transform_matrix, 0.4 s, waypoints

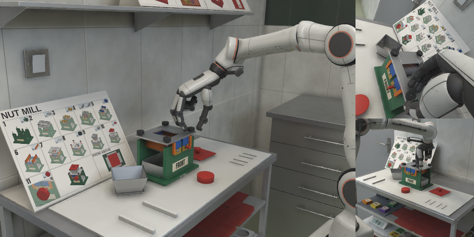R 631 43 174, 3 3 -100, 58 81 4, 32, tips 21 40 177, 33 93 178, 9 93 178, -14 57 94, -30 55 85. Base. Camera -190 907 530, 69 -67 -27, -69 -72 2
matrix: -0.812 0.583 0.033 0.631 0.584 0.811 0.030 0.043 -0.009 0.044 -0.999 0.174; gripper: 0.032; thumb: 0.021 0.040 0.177; index: 0.033 0.093 0.178; middle: 0.009 0.093 0.178; ring: -0.014 0.057 0.094; little: -0.030 0.055 0.085
base: 0.000 0.000 0.000

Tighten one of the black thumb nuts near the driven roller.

matrix: -0.986 0.168 0.003 0.632 0.167 0.985 0.044 0.042 0.004 0.044 -0.999 0.173; thumb: 0.021 0.039 0.177; index: 0.034 0.093 0.178; ring: -0.014 0.057 0.093
base: 0.000 0.000 -0.001
